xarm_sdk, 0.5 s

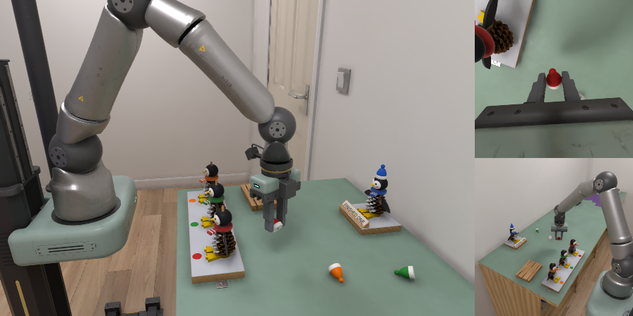R 491 -189 97, 2 -5 -100, 87 49 -1, 27. Base. Camera 303 -783 485, 16 92 -35, 99 -17 0
arm.set_servo_cartesian([491.1, -189.0, 97.4, -179.5, 2.7, 119.5])
arm.set_gripper_position(206)
base.move(0.0, 0.0, 0.0)

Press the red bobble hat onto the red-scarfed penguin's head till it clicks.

arm.set_servo_cartesian([434.3, -181.2, 144.6, -180.0, -38.9, 119.9])
arm.set_gripper_position(0)
base.move(0.0, 0.1, 0.0)
